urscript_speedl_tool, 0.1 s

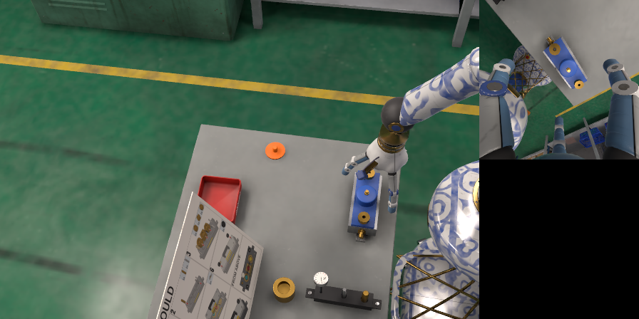R 216 1372 769, -6 100 -3, -23 2 97, 142, tips 0 -82 147, 71 41 147, -71 41 147. Base. Camera 1558, -7 85 52, 100 9 0

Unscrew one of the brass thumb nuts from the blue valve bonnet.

speedl(in_tool([0.050, -0.018, 0.014, -0.18, 0.20, 0.00]), a=5)
rq_move(0)
set_thumb([0.000, 0.000, 0.000])
set_index([0.000, 0.000, 0.000])
set_middle([0.000, 0.000, 0.000])
set_base([0.000, 0.000, 0.00])
